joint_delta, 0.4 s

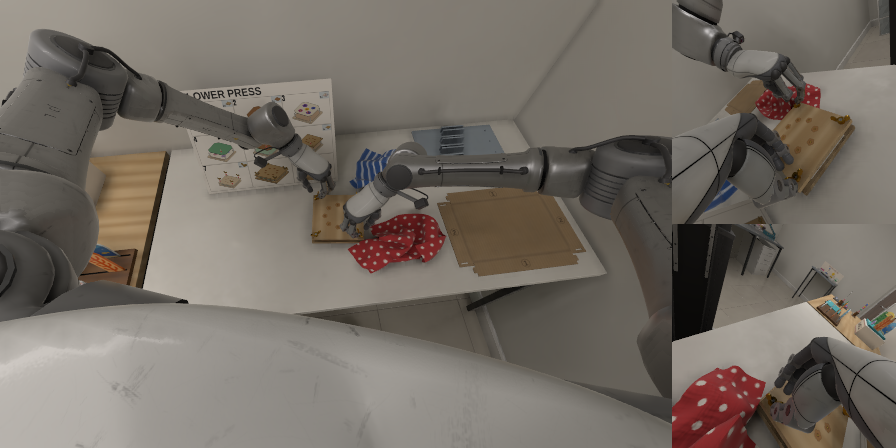R joints 65 33 -90 102 97 -46 -54, 467 13 70, 0 -2 -100, -56 83 -2, 19, tips 16 33 134, 25 69 135, 7 68 135, -11 44 71. L joints 69 50 -111 79 -29 34 77, 564 162 74, 0 0 -100, 14 99 0, 20, tips 16 -33 134, 25 -69 136, 7 -69 135, -11 -43 71. Torso joints 855. Base. Camera 121 14 734, 46 9 -88, 19 -98 0

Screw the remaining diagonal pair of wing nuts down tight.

R495498507494509499482499t500500500i500499500m500500500r500500500 L498500501499501500499501t500500500i500500500m500501500r500500500 B500500500
